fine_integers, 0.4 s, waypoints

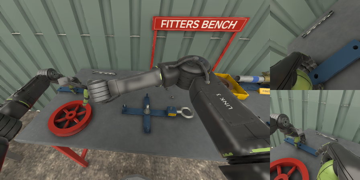R 483 188 144, 15 54 -83, 99 -2 16, 53, tips 15 0 125, 16 94 126, 6 43 74, -10 41 66, -22 39 59. L 690 341 15, 1 -1 -100, -96 26 -1, 38, tips 16 -22 124, 21 -75 125, 4 -74 126, -13 -74 122, -28 -71 109. Base. Head -7 42. Camera 107 -8 496, 74 -9 -67, -12 -99 0
48317,18784,14355,-19263,-19814,-7344,5307,1488,43,12453,1556,9388,12576,625,4313,7393,-971,4053,6577,-2168,3920,5948,69033,34079,1463,-19071,24950,-169,3796,1553,-2165,12433,2081,-7478,12525,422,-7444,12560,-1274,-7412,12172,-2787,-7126,10902,0,0,0,-1226,7302

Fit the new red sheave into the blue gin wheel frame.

46810,28406,13738,-17612,-20948,-7045,5407,1482,-7,12474,1552,9382,12578,627,4314,7404,-974,4027,6520,-2151,3922,5959,69022,34100,1501,-19135,24854,-214,2325,1643,-5491,11227,2067,-5825,12203,395,-6274,12238,-1244,-6798,12026,-2780,-7111,10901,-22,8,-2,-1084,7368
